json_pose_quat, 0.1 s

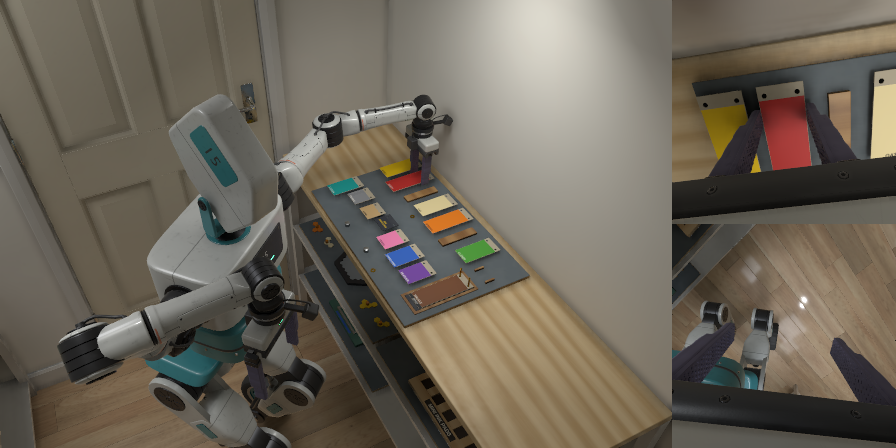R 297 -224 249, 0 0 -100, 0 -100 0, 128. L 309 738 31, 0 0 -100, 74 -67 0, 57. Base. Camera 726 -838 1308, -31 67 -68, 92 39 -3
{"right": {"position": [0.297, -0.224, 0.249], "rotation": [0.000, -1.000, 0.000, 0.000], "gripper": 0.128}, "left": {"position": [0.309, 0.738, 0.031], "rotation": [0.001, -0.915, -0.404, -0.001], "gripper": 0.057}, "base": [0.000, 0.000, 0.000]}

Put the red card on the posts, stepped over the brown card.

{"left": {"position": [0.309, 0.737, 0.041], "rotation": [0.001, -0.915, -0.404, -0.002], "gripper": 0.051}}
